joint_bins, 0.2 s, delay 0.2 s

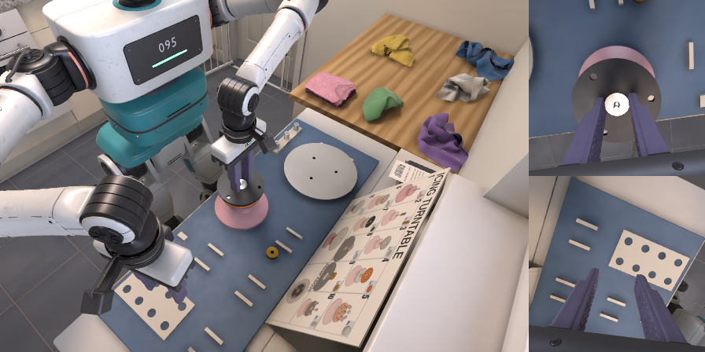R joints 92 54 -77 88 -90 105 -73, 499 -332 186, 0 0 -100, -95 -30 0, 48. L joints 113 4 -110 92 -67 73 -97, 405 -40 128, 0 0 -100, 5 -100 0, 31. Torso joints 332. Base. Camera 735 -376 746, -38 49 -78, 76 65 4

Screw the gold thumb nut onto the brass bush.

127 126 128 128 128 127 130 96 129 129 129 128 129 130 127 87 128 128 128 128
